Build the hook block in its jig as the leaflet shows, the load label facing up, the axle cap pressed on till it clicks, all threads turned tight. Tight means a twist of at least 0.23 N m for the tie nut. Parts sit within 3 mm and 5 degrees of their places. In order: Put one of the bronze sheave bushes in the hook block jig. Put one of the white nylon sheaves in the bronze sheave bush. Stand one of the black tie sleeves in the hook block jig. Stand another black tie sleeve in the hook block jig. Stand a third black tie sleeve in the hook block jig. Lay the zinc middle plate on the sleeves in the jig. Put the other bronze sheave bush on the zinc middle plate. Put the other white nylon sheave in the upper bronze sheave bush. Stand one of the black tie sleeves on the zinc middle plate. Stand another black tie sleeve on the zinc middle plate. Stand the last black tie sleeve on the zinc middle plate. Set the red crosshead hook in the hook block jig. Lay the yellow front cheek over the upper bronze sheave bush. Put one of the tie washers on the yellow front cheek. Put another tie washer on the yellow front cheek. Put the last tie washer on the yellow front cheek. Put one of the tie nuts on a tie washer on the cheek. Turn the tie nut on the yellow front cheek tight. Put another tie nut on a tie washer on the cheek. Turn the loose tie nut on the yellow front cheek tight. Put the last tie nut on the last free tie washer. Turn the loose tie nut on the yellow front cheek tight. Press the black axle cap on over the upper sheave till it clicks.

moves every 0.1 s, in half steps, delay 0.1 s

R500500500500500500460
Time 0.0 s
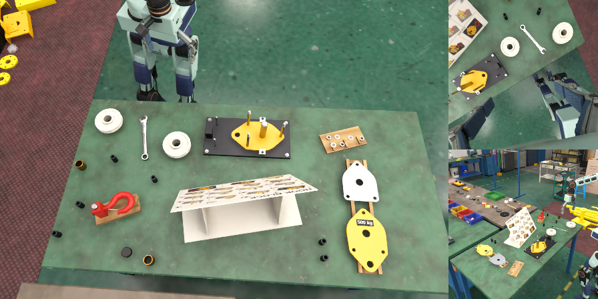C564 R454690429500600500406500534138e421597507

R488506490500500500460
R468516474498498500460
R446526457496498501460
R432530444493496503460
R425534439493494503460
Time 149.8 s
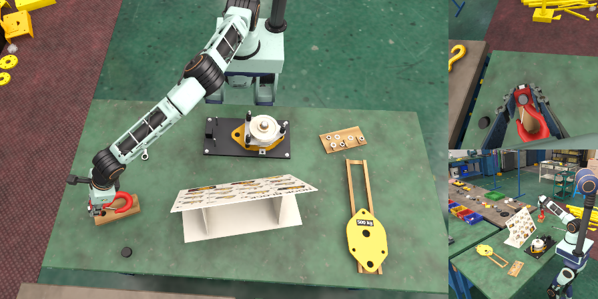C564 R386748320452586483466500594033e483666388

R530488517499490497500
R557484535502480496500
R583480550504470496500
R596478558506460492500
R600478560507454490500
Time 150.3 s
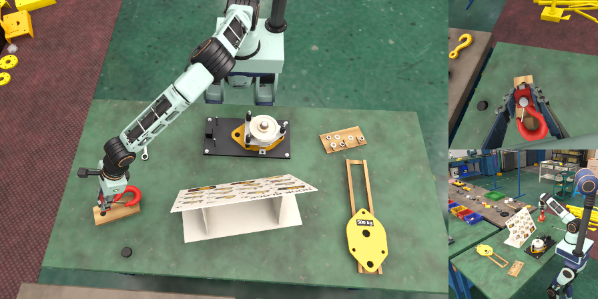C564 R396746325456586476453500588033e492650391

R601476558506446492500
R601478563508444493500
R599478558508440493500e470422583
R594474553508436493500e469436581
R590474553508436493500
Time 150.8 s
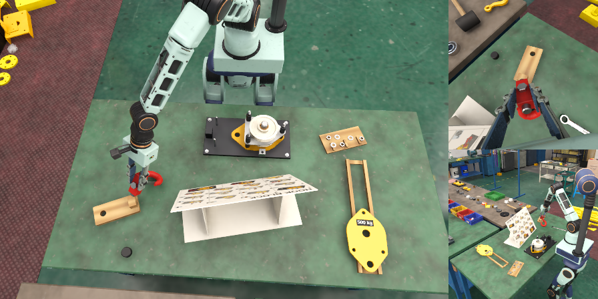C564 R422742341474589463416498555033e489621412

R589474555509436495500
R584476552509438495500
R586478551511438496500
R582478551510438498500
R582480551509438500500
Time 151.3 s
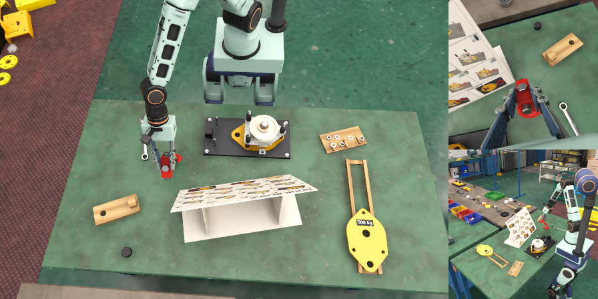C564 R446738355499592462400498498033e485610430

R581478553509436500500
R583478554508438502500
R583480554508438502500
R586480556509438504500
R586478556509438504500
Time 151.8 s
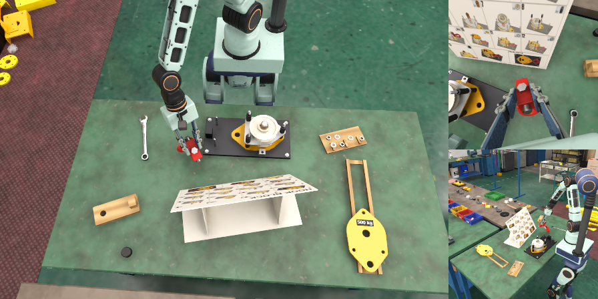C564 R472734371518595474422498437033e491603442

R592476558506438505500
R592478561504440504500
R592484561504444504500
R591494560505450507500
R583516554504454506500
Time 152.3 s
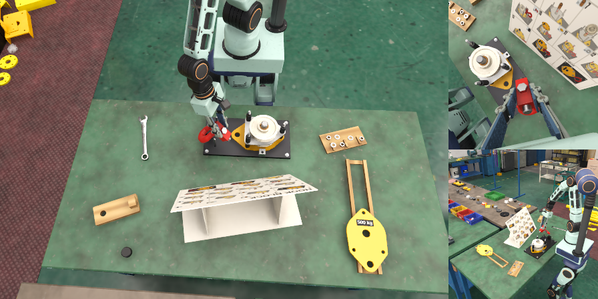C564 R494730385524596488463498407033e500599449

R569536545502462505500
R544546528503472499500
R515546505501484498500
R500526500
hold
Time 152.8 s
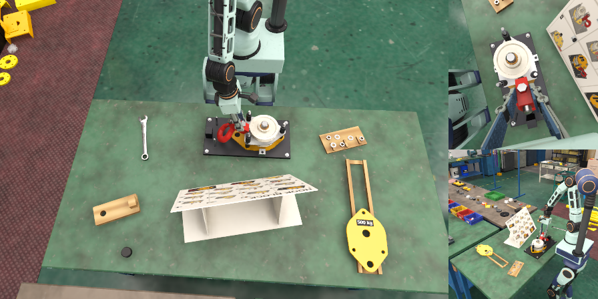C564 R510741394523597498494499400033e501600444

hold
hold
R500496500500500500500
R503500499500500500510
R503498499500500500506
